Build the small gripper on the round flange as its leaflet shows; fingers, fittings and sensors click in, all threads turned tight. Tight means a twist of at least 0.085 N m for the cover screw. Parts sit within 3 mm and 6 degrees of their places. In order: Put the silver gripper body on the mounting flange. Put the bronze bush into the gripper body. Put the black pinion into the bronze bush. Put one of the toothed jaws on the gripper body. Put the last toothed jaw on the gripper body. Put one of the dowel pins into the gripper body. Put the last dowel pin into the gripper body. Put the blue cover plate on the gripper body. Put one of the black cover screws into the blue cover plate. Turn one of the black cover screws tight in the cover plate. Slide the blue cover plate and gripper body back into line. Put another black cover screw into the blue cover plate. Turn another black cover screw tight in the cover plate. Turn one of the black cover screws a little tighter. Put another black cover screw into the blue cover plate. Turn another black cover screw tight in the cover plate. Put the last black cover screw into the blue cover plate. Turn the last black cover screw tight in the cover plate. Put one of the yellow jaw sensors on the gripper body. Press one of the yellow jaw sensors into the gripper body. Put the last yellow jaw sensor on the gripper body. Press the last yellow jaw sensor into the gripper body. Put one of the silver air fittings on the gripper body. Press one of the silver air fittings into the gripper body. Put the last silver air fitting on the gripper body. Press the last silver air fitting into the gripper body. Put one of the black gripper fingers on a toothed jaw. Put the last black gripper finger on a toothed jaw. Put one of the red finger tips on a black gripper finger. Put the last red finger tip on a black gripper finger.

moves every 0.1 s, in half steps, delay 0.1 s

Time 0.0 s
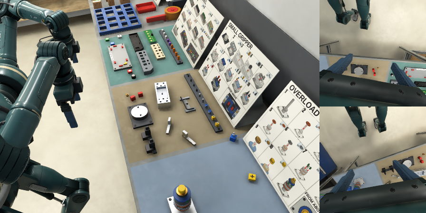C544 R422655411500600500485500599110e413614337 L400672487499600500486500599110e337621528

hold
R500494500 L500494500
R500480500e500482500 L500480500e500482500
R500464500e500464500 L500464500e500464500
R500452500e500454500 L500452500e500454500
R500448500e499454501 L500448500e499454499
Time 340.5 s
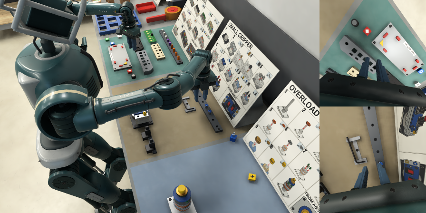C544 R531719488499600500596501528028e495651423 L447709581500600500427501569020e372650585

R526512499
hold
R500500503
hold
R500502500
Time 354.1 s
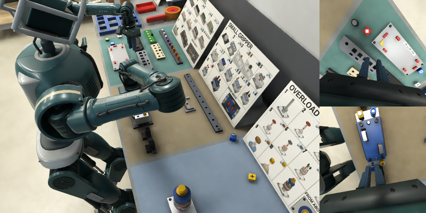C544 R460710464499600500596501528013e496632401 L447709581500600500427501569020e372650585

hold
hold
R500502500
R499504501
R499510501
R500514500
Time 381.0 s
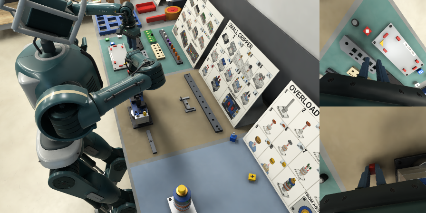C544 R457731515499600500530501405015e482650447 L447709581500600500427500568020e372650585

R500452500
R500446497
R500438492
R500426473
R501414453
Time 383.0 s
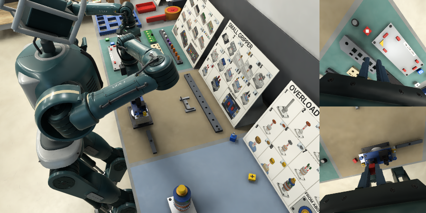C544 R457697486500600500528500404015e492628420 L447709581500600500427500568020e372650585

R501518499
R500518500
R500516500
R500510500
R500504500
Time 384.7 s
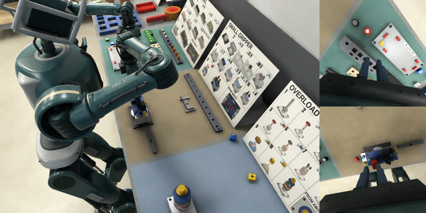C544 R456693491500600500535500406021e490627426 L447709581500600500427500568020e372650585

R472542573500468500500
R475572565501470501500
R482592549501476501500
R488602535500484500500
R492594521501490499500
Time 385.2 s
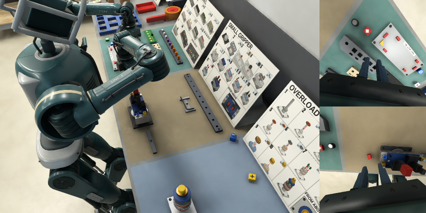C544 R449709507499600499557500418030e484639443 L447709581500600500427500568020e372650585

R497574508
R500546500
R501520499
hold
R500500500
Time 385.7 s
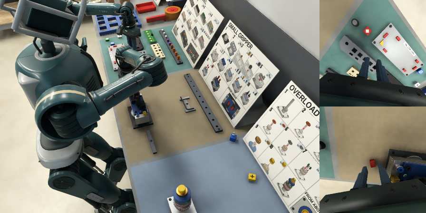C544 R448722509500600500560500420030e483645445 L447709581500600500427500568020e372650585

hold
R500512500
R500530500
R500542500
R500542500
R500530500
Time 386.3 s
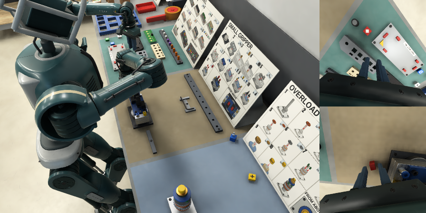C544 R448729509500600500560500420030e483649446 L447709581500600500427500568020e372650585

R499516501
hold
R500500500
R500500500500500500470
hold
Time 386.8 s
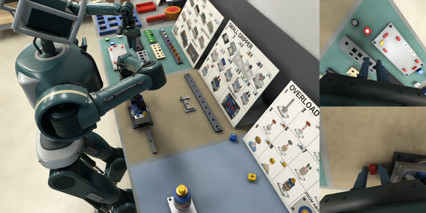C544 R448732509500600500560500420030e482650446 L447709581500600500427500568020e372650585

R500500500
hold
hold
hold
R500480500
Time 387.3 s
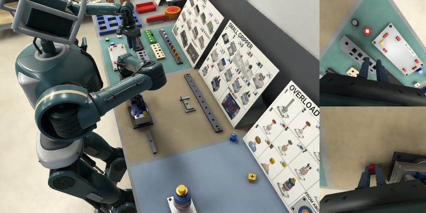C544 R448732509500600500560500420015e482650446 L447709581500600500427500568020e372650585

R500462500
R500454500
R500454500
R500452500
R500446497
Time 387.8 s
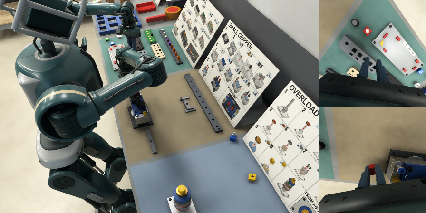C544 R448721509500600500560500420015e483644445 L447709581500600500427500568020e372650585

R505430485500504500500
R512414471500510500500
R515406457500514500500
R519408446499516501500
R525424429499520501500
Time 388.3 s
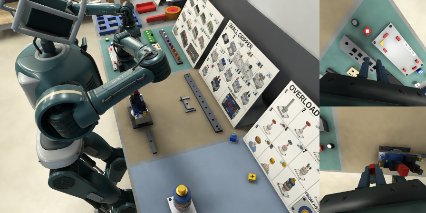C544 R452699500500600501552501415015e488631434 L447709581500600500427500568020e372650585

R531444414499524501500
R534472403499528501500
R534496403499528501500
R526516426497522500500
R515526457497512500500
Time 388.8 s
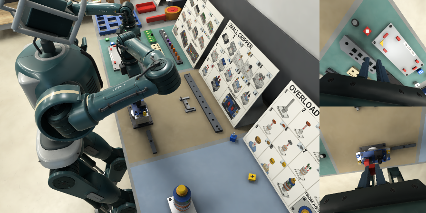C544 R460692478499600500532501405015e494626411 L447709581500600500427500568020e372650585

R507522483
R503510495500502500500
hold
hold
R500502500
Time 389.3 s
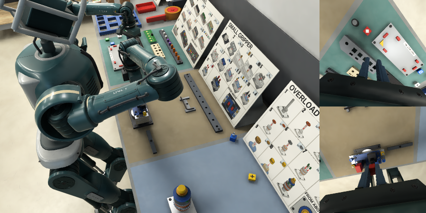C544 R461695475499600500529500404015e495628409 L447709581500600500427500568020e372650585

R501506499500502497500
R501512499
R500516500500502500500
R500518500
R500518500
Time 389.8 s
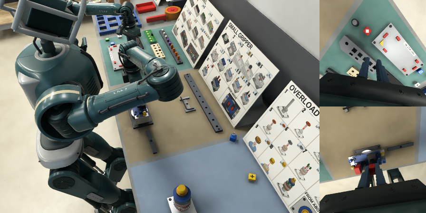C544 R461697475500600500528500404015e495629409 L447709581500600500427500568020e372650585

R500524500
R503528500
R501512501
hold
hold
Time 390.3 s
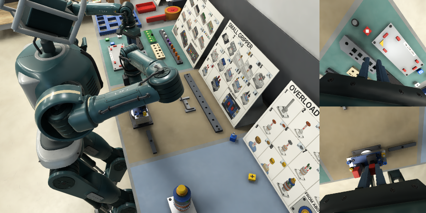C544 R461701475500600500528500404015e495631410 L447709581500600500427500568020e372650585

hold
R501502499500500500510
R501502499500500500506
hold
hold
R499490501
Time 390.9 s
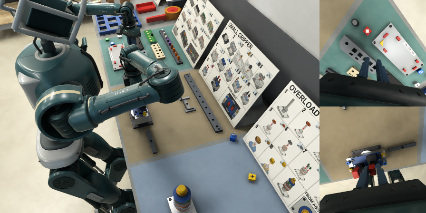C544 R461701475500600500528500404021e495631410 L447709581500600500427500568020e372650585

R499474501
R506460489
R519456467
R533470444
R543496425
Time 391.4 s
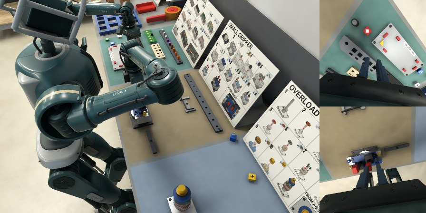C544 R464693469500600500528500404021e495627401 L447709581500600500427500568020e372650585

R548516412e496512394
R551526409e489518392
R549530411e483524394
R549534411e476528398
R548534412
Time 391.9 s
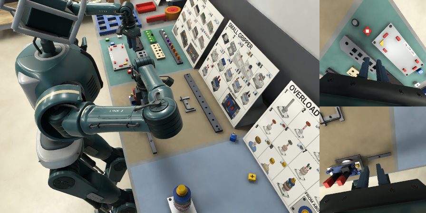C544 R478699446500600500528500404021e492633372 L447709581500600500427501568020e372650585

R548532412
R549532414
R547532415
R543528425
R532520442
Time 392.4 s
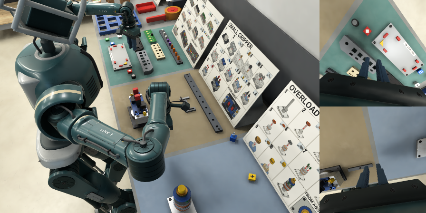C544 R489707426500600500528500404021e482639353 L447709581500600500427500568020e372650585

R519512467
R508506485
hold
hold
hold
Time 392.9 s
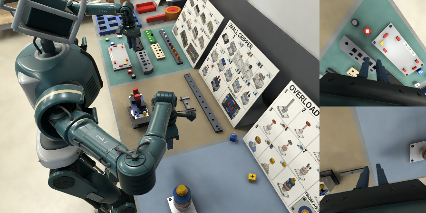C544 R493709419500600500528500404021e477642346 L447709581500600500427500568020e372650585

hold
hold
hold
hold
hold
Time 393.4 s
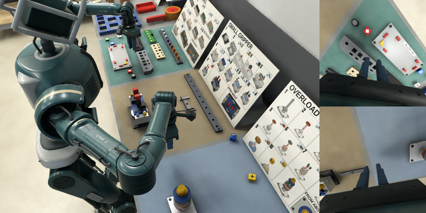C544 R493709419500600500528500404021e477642346 L447709581500600500427500568020e372650585

hold
hold
hold
hold
hold
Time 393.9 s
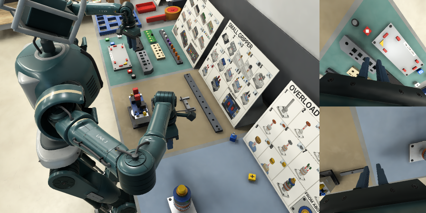C544 R493709419500600500528500404021e477642346 L447709581500600500427500568020e372650585

done
